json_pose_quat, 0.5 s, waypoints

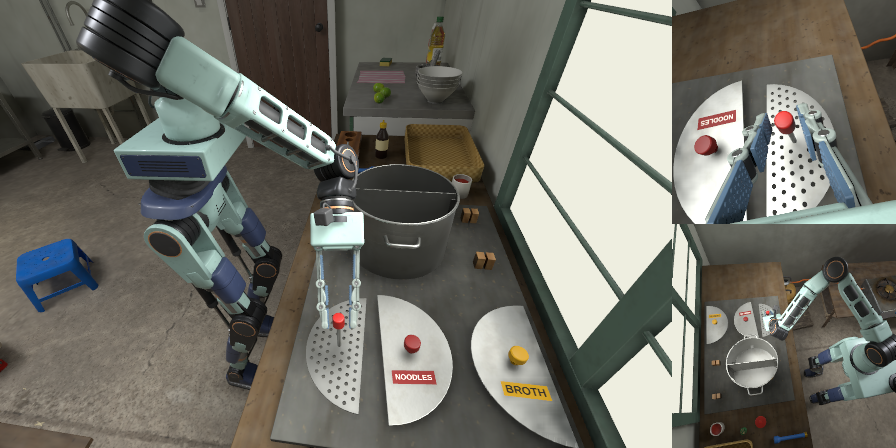R 425 -395 103, 7 -73 -68, -100 -9 0, 35. Base. Camera 462 -736 587, -8 78 -63, 100 9 -3
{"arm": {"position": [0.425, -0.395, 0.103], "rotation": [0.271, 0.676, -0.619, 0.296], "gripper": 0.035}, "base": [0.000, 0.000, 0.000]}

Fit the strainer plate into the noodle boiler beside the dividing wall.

{"arm": {"position": [0.424, -0.395, 0.103], "rotation": [0.271, 0.673, -0.621, 0.295], "gripper": 0.000}}
